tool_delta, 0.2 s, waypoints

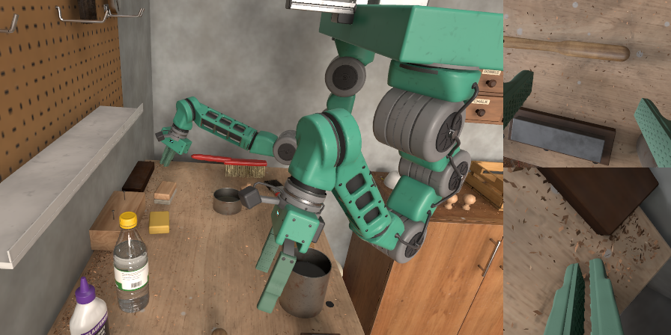R -283 581 1214, -38 92 -3, -84 -33 42, 8. L 56 396 433, -28 94 -20, 2 21 98, 104. Base. Camera 591, 4 42 91, 100 -9 0

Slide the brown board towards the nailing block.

R492532510498499505501 L501500500500500500500 B500500500
